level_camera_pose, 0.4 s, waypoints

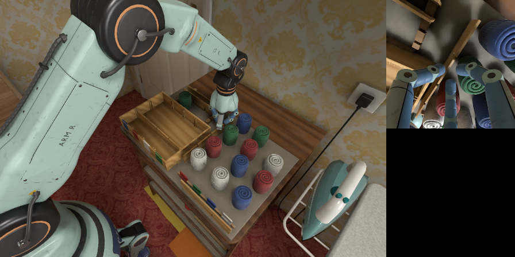R 95 587 518, 0 100 0, 69 0 -72, 20, tips 0 -18 146, 16 9 146, -16 9 146. Base. Camera 684, -1 77 64, 100 1 0
R524647380500600500569500428020t500500500i500500500m500500500 B500500500

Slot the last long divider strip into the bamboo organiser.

R524653379500600500569500428013t500505500i497498500m503498500
